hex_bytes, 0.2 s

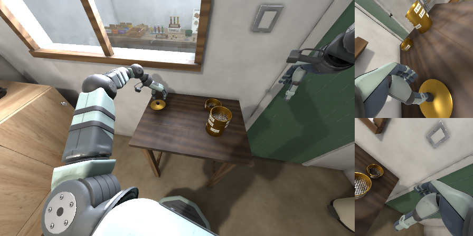R 343 228 314, 0 100 0, 40 0 92, 81, tips 13 -10 103, 18 89 104, 3 90 105, -11 90 102. L -109 483 566, 0 100 0, -100 0 -9, 41, tips 13 -10 105, 18 -64 105, 3 -64 105, -10 -66 102. Camera 557, 0 77 64, 100 0 0

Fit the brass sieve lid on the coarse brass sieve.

80680180080080080000080080080080080080080080080080080080078A8A48727F68037DD9648017AF7F380083D7F480081D7F3800800800
